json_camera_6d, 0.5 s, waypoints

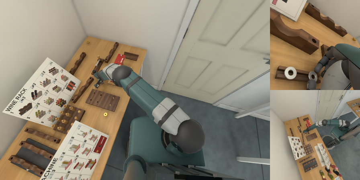R -310 -78 1070, 0 45 89, -68 -65 33, 11, tips 17 28 107, 17 65 108, 6 44 74. Base. Head 4 64. Camera 929, 0 -44 -90
{"arm": {"position": [-0.310, -0.078, 1.070], "rotation": [-0.732, 0.608, -0.306, -0.681, -0.654, 0.329], "gripper": 0.011, "thumb": [0.017, 0.028, 0.107], "index": [0.017, 0.065, 0.108], "middle": [0.006, 0.044, 0.074]}, "base": [0.000, 0.000, 0.000], "head": [0.065, 1.110]}

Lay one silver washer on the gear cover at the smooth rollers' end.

{"arm": {"position": [-0.309, -0.078, 1.070], "rotation": [-0.735, 0.605, -0.308, -0.679, -0.658, 0.327], "gripper": 0.005, "thumb": [0.017, 0.033, 0.106], "index": [0.017, 0.065, 0.107], "middle": [0.006, 0.044, 0.074]}, "base": [0.000, 0.000, 0.000], "head": [0.054, 1.107]}
